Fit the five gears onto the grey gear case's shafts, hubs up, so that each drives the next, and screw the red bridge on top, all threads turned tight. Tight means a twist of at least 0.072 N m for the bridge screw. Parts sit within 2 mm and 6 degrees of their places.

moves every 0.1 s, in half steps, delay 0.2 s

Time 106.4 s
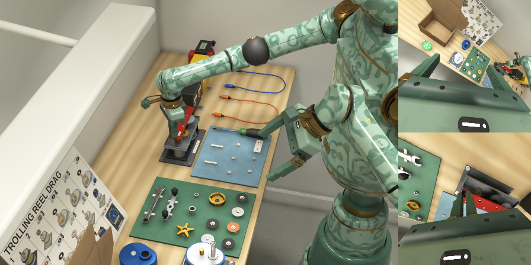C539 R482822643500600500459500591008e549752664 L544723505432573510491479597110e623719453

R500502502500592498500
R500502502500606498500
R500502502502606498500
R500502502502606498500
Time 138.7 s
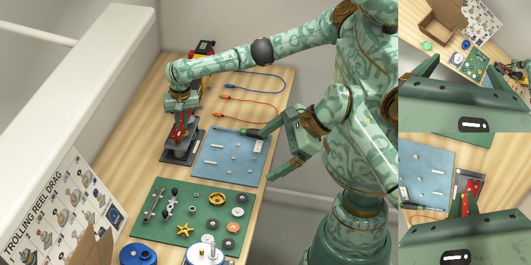C539 R492815646499600500406500465014e558760677 L543723505433573510491479597110e622719453

R552514513500422500500
R552516513500424498500
R552516513500422498500
R552516515500422500500
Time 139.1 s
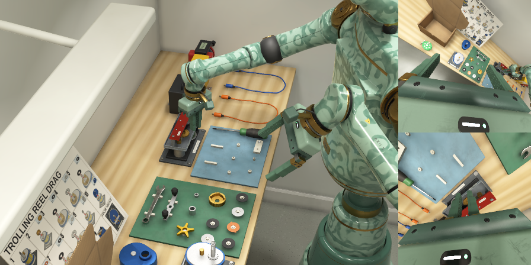C539 R502818649499600500437500422014e564763684 L543723505433573510491479597110e622719453

R550514515500422500500
R550514513500422500500
R550516513500424500500
R550516513500424500500
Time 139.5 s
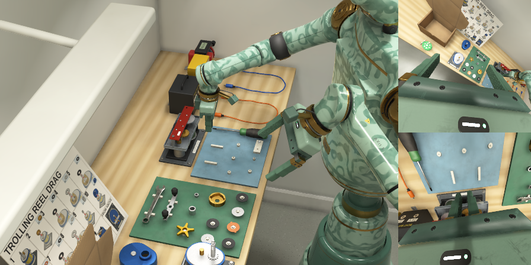C539 R513821652499600500493500400014e572764693 L543723505433573510491479597110e622719453

R552514513500422500500
R552514513500420500500
R552516513500422500500
R550516513500422500500
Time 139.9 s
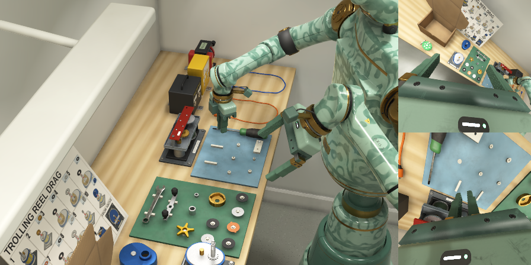C539 R526825655499600500557500418014e581764702 L543723505433573510491479597110e622719453

R550514513502422500500
R552514513502422500500
R550516513500422500500
R552516513500422498500
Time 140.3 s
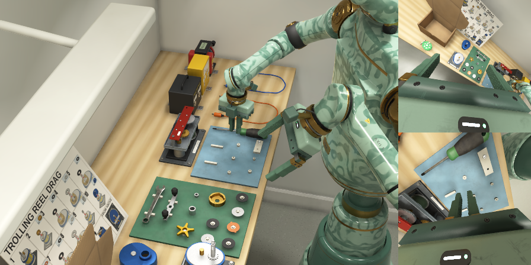C539 R536828657499600500591501458014e587762707 L543723505433573510491479597110e622719453

R552516513500422500500
R552516513500420500500
R550516513500422500500
R545518512500428500500
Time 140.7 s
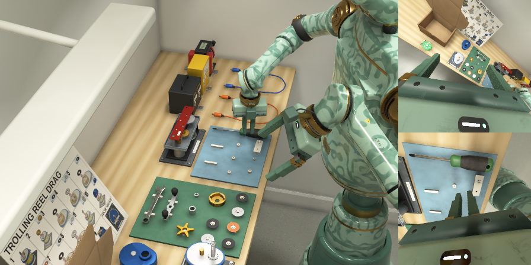C539 R547832660500600500599500517014e593758712 L543723505433573510491479597110e622719453

R533524509500448500500
R520528504500470500500
R510518503500486500500
hold
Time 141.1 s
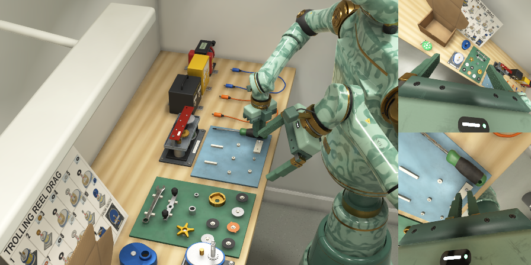C539 R556838663500600500579500561014e598756716 L543723505432573510491479597110e622719453

hold
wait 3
R498500498
hold
hold
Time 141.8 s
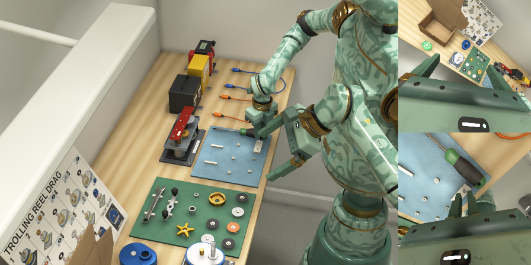C539 R556839663500600500578500563014e598756716 L543723505432573510491479597110e622719453

hold
R502514500
R504526500
R502528500
R500522500
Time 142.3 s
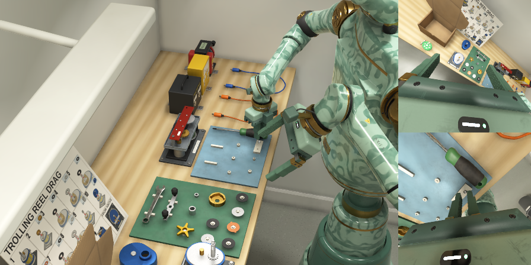C539 R556841663500600500578500563014e598758715 L543723505432573510491479597110e622719453

R502512500
hold
hold
R500500500500500500486
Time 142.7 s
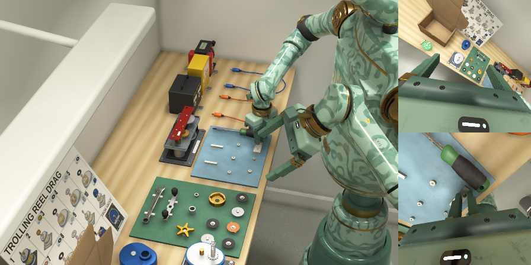C539 R557845663500600500578500563014e598759714 L543723505433573510491479597110e622719453

hold
hold
hold
hold
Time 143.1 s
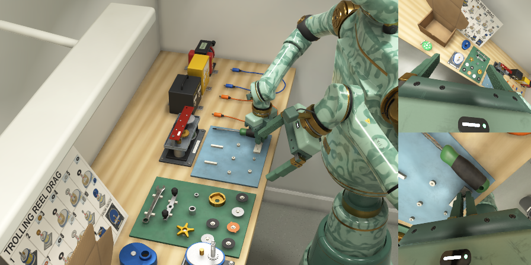C539 R557845663500600500578500563008e598759714 L543723505432573510491479597110e622719453

hold
R500480500
R494460503500496500500
R475454509500486500500
R451452515500476498500
R436458521500470498500
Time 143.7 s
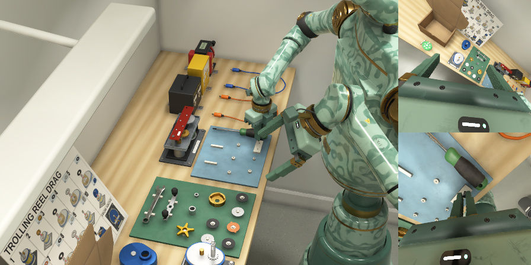C539 R555839663500600500576500565008e598757715 L543723505432573510491479597110e622719453

R428464525500466500500
R428466525500464502500
R428466523500464502500
R428466523500464500500
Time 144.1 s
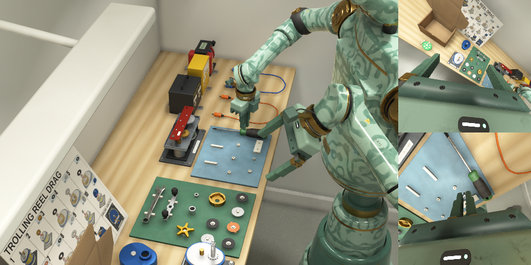C539 R541831668501600500559500581008e592753715 L543723505433573510491479597110e622719453

R428466525500464500500
R428466525500464502500
R430466523500464502500
R430466523500464500500
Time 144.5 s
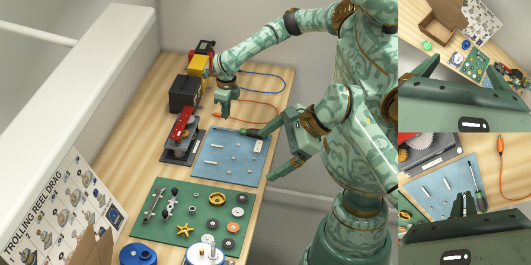C539 R523822674500600500530500595008e583752711 L543723505433573510491479597110e622719453

R428466525500466500500
R428468525500466502500
R428470525500464502500
R430480523502464502500
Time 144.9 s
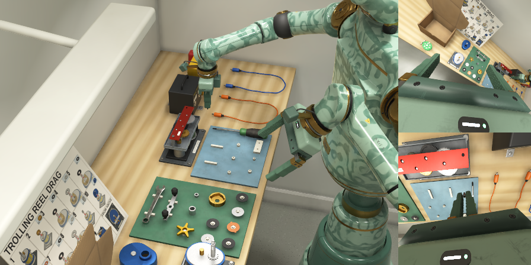C539 R508815679501600499507501600008e576752707 L543723505432573510491479597110e622719453

R434492521502468502500
R455512515500478502500
R477524510500488502500
R492518505502494502500
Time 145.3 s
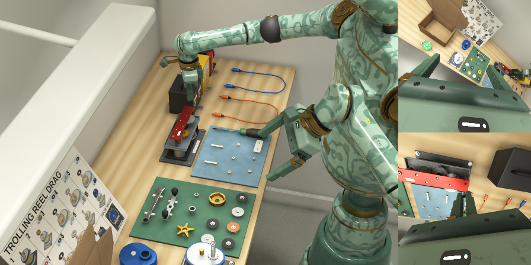C539 R493813684501600500480501598008e564751696 L543723505433573510491479597110e622719453

hold
hold
R500500500
hold
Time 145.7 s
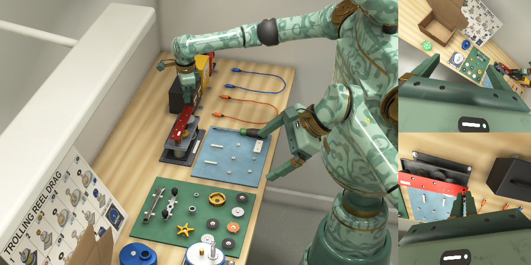C539 R492815684500600500478500597008e563752694 L543723505432573510491479597110e622719453

R500500500
R500508500
R502518498
R502520498498500500500
R500516500
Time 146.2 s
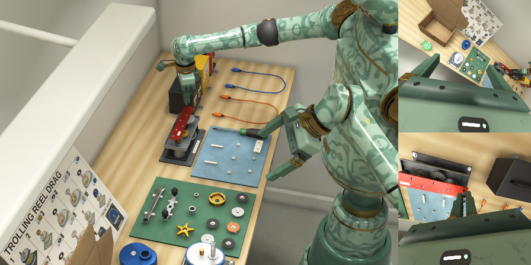C539 R491817684500600500478500597008e563753693 L543723505432573510491479597110e622719453

R500514502
R502512502
hold
hold
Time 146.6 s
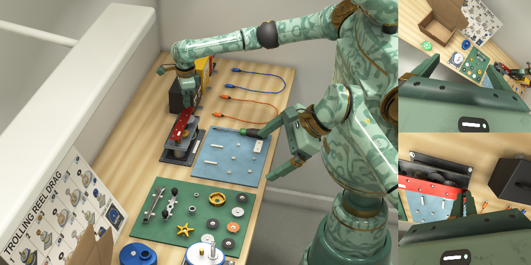C539 R491821684500600500478501597008e563754692 L543723505433573510491479597110e622719453

hold
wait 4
R502504500
R502508500
R502506502
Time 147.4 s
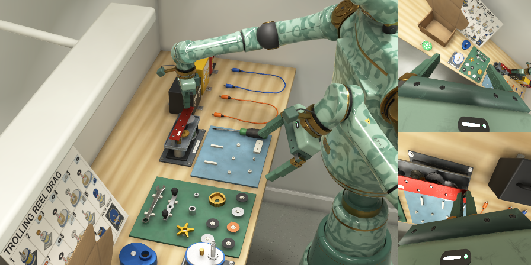C539 R492821684500600499478501597008e563754692 L543723505433573510491479597110e622719453

hold
hold
R502502502500546500500
R502502502500592500500
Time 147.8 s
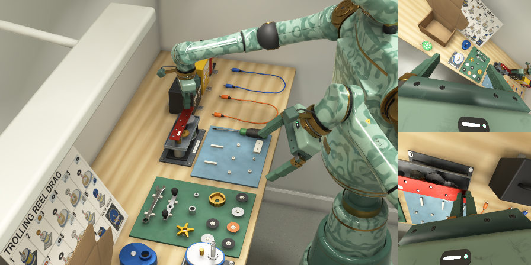C539 R492822684500600500478500597008e563754692 L543723505432573510491479597110e622719453

R502502502500606498500
R502502502500606498500
R502502502502606498500
R502502502502606498500
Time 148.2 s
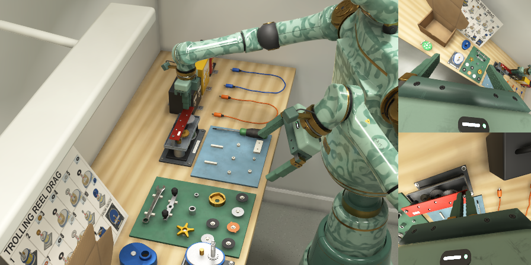C539 R492822684500600499541501591008e563755692 L543723505433573510491479597110e622719453

R502502502500608498500
R502502502500606498500
R502502502500606498500
R502502502500608498500
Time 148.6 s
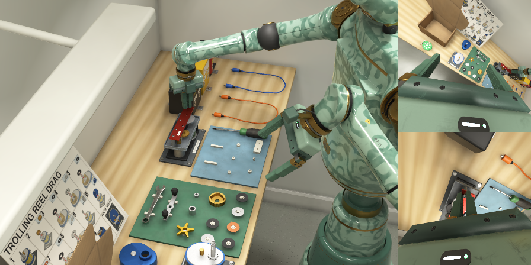C539 R492822684500600500597501524008e563755692 L543723505433573510491479597110e622719453

R502502502502606498500
R502502502502606498500
R502502502500606498500
R502502502500608498500
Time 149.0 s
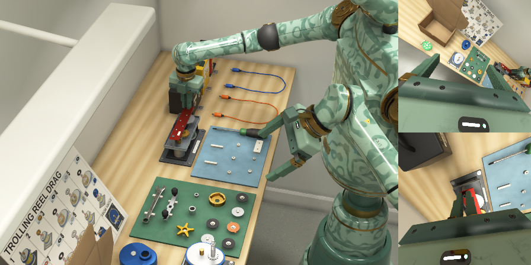C539 R492822684500600501584501446008e563755692 L543723505433573510491479597110e622719453

R502502502500608498500
R502502502500608498500
R502502502500606498500
R502502502500608498500
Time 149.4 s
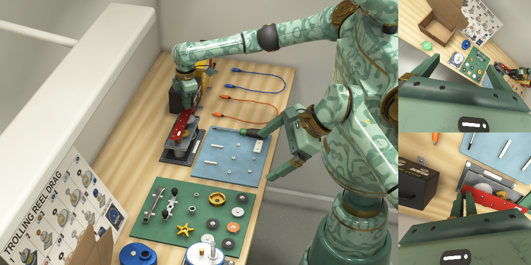C539 R492822684500600500518500402008e563756691 L543723505433573510491479597110e622719453

R504502502500606498500
R504502502500606498500
R502502502500606498500
R502502502500608498500
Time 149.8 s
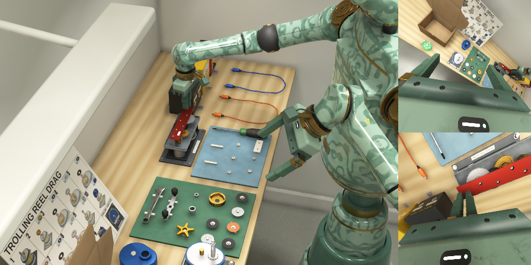C539 R492822684500600500441500419008e563756691 L543723505433573510491479597110e622719453

R502502502502608498500
R502502502502608498500
R502502502500604500500
R502502502500598500500
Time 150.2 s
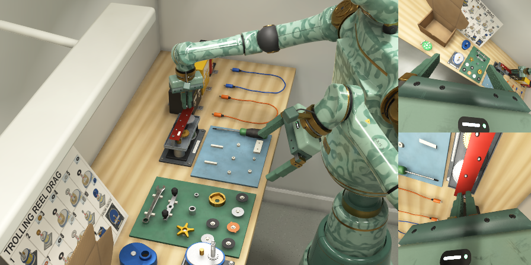C539 R492822684501600500401501489008e563756690 L543723505433573510491479597110e622719453

R502502502500560498500
hold
R502502502502504500500
hold
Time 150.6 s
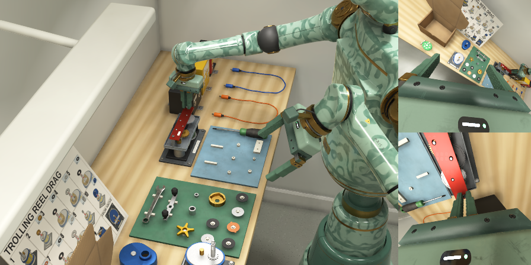C539 R492822684500600499406500535008e563757690 L543723505433573510491479597110e622719453

hold
R502502502500500500510
R502502502500500500506
hold
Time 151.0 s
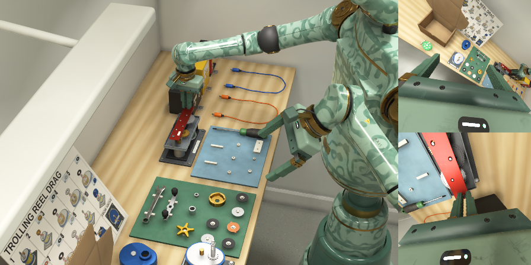C539 R492822684500600500407500536010e563757691 L543723505433573510491479597110e622719453

hold
R500500500500492500500
R500500500500454500500
R500500500500414500500
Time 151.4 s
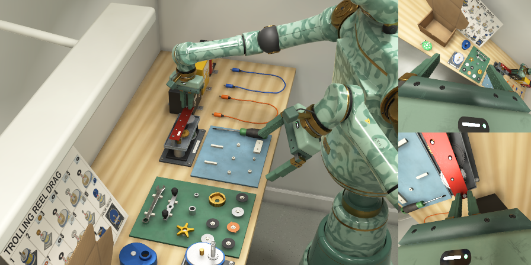C539 R492822684500600500406500534014e563757691 L543723505433573510491479597110e622719453

R500498498500398500500
R500498498500396500500
R500500500498396500500
R502500500498394500500
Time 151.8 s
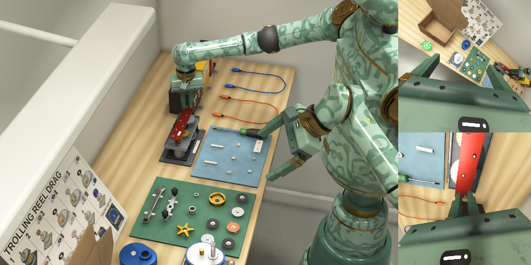C539 R492822684500600500404501473014e563757690 L543723505433573510491479597110e622719453

R502498500500396502500
R500498500500396502500
R500500500500396500500
R500500500500394500500
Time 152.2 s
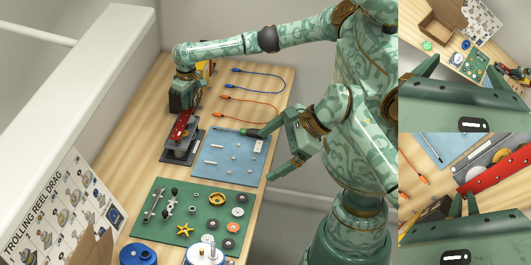C539 R492822684500600500453500412014e563757691 L543723505432573510491479597110e622719453

R500498500500396502500
R500498500500398502500
R502500502500394500500
R500498500500394500500
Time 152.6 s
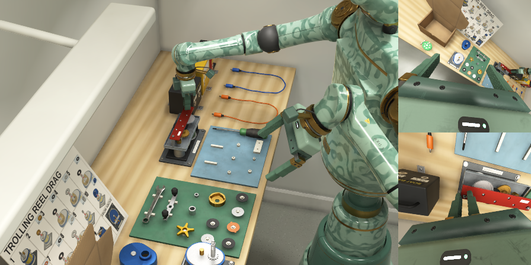C539 R492822684500600500540500408014e563757691 L543723505433573510491479597110e622719453

R500498500500396500500
R502498500500398500500e499492506
R502500500498396502500
R500500502498396502500
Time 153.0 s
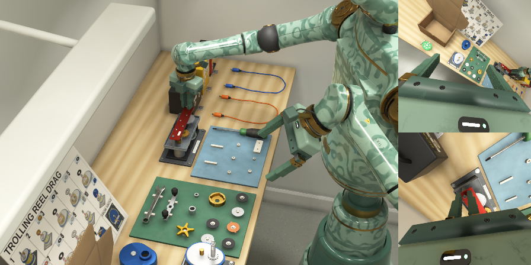C539 R492822684500600500590500457014e563756691 L543723505433573510491479597110e622719453

R500500500500394500500
R500498500500396502500
R500498500500396502500
R502500500500398502500
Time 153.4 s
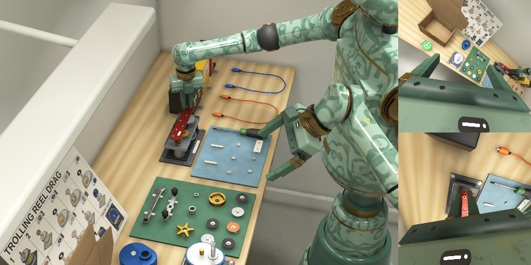C539 R492822684500600500589500545014e563755692 L543723505433573510491479597110e622719453

R502500500500396500500
R500498500500396500500
R500498498500396502500
R500500500500402502500
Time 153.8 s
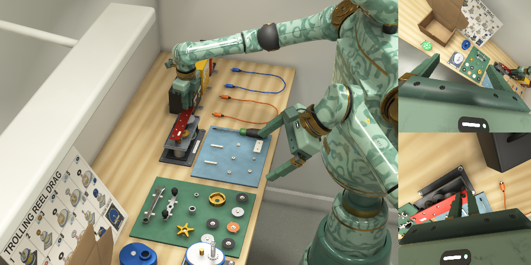C539 R492822684500600500540500592014e563755692 L543723505432573510491479597110e622719453

R500500502500440500500
R500498500500480500500
hold
R502500500500500500486
